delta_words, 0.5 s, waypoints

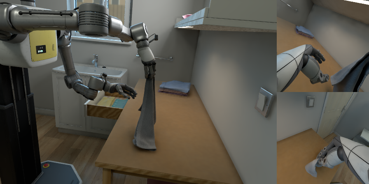R 86 236 951, 17 95 24, 25 20 -95, 0, tips 17 42 135, 26 54 136, 9 54 136, -12 51 132. L -10 397 1062, 78 35 -52, -55 0 -83, 48, tips 13 -19 134, 25 -83 135, 7 -83 135, -11 -83 131. Base. Camera 1363, 3 33 94, 100 -8 0

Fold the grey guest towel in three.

R right 4 up 1 away 16 tipaway 0 open 1t505535483i493479490m496489493r500500500 L left 12 down 9 near 14 ccw 11 open 1t500500500i500500500 B500500500
